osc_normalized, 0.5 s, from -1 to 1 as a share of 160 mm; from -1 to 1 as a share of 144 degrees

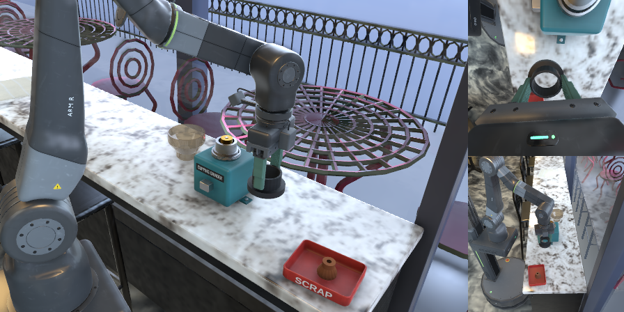R 478 -118 123, 0 0 -100, 92 39 0, 58. Camera -8 -663 574, 52 70 -49, 82 -57 4

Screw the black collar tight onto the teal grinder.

[-0.002, 0.570, 0.406, -0.001, -0.002, 0.286, 0.12]
